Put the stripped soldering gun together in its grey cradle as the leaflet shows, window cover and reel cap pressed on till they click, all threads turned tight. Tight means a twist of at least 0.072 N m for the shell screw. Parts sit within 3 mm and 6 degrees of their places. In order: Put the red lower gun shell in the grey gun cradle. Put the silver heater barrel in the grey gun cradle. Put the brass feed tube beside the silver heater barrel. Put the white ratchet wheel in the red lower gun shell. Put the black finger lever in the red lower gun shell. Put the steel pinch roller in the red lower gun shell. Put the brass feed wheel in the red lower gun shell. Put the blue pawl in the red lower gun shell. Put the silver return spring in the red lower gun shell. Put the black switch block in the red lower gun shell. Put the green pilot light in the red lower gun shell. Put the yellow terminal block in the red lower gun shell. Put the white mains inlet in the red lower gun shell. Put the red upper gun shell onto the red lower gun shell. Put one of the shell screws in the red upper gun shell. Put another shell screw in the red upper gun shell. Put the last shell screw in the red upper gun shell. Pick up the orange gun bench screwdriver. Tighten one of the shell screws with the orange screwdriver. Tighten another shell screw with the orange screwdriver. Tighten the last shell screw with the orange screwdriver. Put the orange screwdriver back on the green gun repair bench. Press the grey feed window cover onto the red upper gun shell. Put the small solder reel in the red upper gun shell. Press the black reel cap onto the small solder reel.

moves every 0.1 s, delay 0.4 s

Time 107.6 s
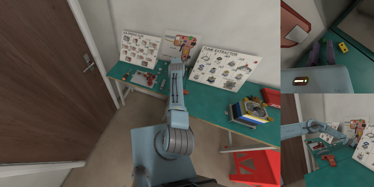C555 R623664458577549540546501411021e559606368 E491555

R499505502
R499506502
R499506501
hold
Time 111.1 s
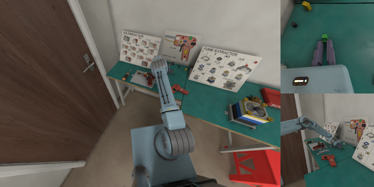C555 R584667434586550497496501400011e530599368 E491555

R500504500
R500505500
R500504500
R500503500
R500502500
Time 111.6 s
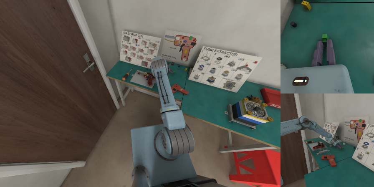C555 R584668434586550496496501400011e530600368 E491555

hold
hold
R500501500500500500507
hold
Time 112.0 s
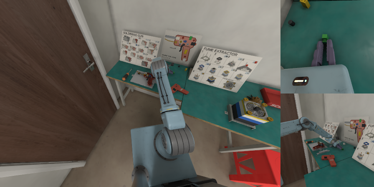C555 R585669434587550497496501400011e530601368 E491555

hold
hold
R500499500
R500497499
R500491499
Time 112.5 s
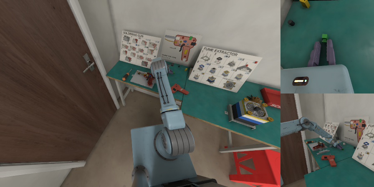C555 R585669434587550497496501400018e530601368 E491555

R500481500
R500478500503502502500
R500482500508506505500
R501490500513511510500
R501497500518516514500
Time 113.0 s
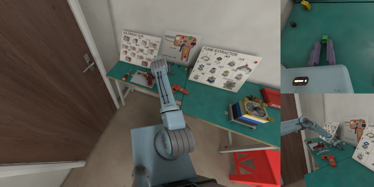C555 R585665434587550497496501400018e530597368 E491555

R501502500521519516500
R501503501522520517500
R501502502521521517500
R501501501519523517500
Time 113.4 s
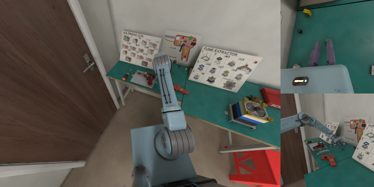C555 R585660434578562494479518404018e534590366 E491555

R500502501517524518500
R500502501516525518500
R500502501514526517500
R500501501512527517500
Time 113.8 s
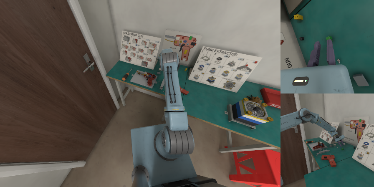C555 R585661434558581495445535425018e544585365 E491555

R500500501510527517500
R499501501508528518500
R499501501507526517500
R500500501506524515500
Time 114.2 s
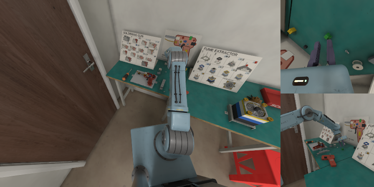C555 R585662435533594496413529461018e554583363 E491555

R500499501504519512500
R500500501502511508500
R500501500501505504500
R500501500500502501500
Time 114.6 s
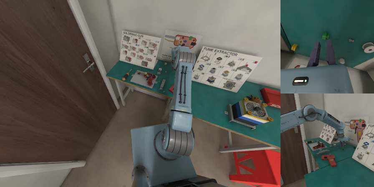C555 R585662435508600499400508501018e564583362 E491555

R500500500
hold
hold
hold
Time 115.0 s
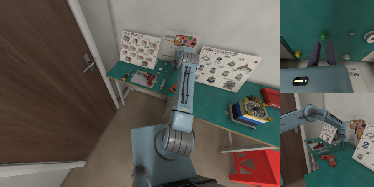C555 R585662436500600501401500512018e566584361 E491555

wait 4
R501503499500507500500
R502507499500513500500
R502510500500513501500
R502510500500509500500
R503509499500505500500
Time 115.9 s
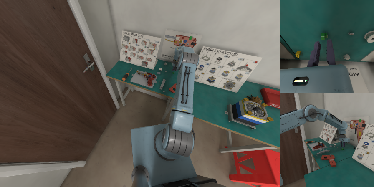C555 R585662436501600501401500513018e566584361 E491555

R502506499
R502504500
hold
hold
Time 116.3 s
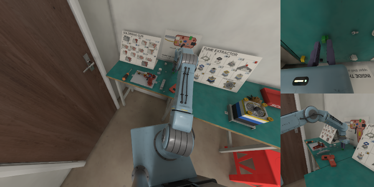C555 R586666435500600501404500529018e566586362 E491555

R501500500500500500482
hold
R500500499
hold
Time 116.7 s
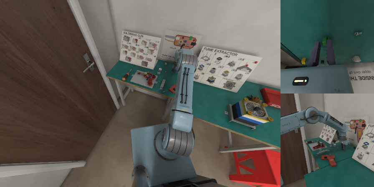C555 R586667435500600501405500530018e567587362 E491555

hold
hold
R496485500500504500500
R490472499500509500500
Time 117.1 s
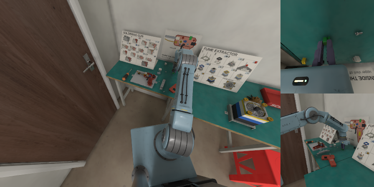C555 R586667435500600501405500530009e567587362 E491555

R476474495500520500500
R464487493500531500500
R457491492500536500500
R457492491500536500500
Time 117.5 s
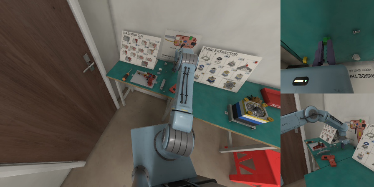C555 R584661435500600501407500536009e565582361 E491555

R458494491499537500500e468484495
R457495492499537500500
R458496492500536500500
R457497492500536500500
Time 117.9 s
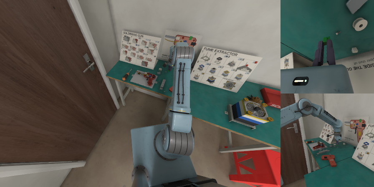C555 R567656431500600502435499576009e552572359 E491555

R456498492500537500500
R457499492500537500500
R462504492500534500500
R468509494500528500500
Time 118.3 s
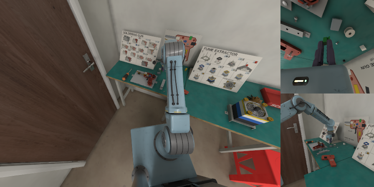C555 R549655428500600501485499599009e536567357 E491555

R480513496500517501500
R494512498
R501507499500501500500
hold
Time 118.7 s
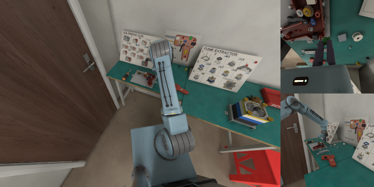C555 R532656425500600501535499594009e521566355 E491555

R499500500
hold
R500501501
hold
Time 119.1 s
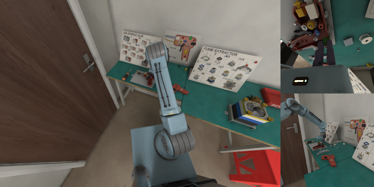C555 R530659424500600501540499592009e520568355 E491555

hold
hold
hold
R501500499
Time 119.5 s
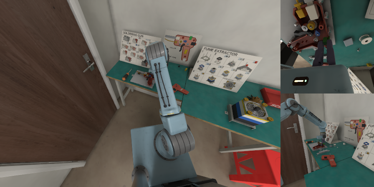C555 R530660424500600501539499592009e520568355 E491555

R501501499501500501500
R501502500
R501503500
R500503500
R500502500
R500503500
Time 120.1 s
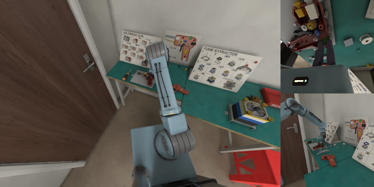C555 R531660424499600502539499592009e520568355 E491555

R500505500
R500506500
R500506500
R500505500
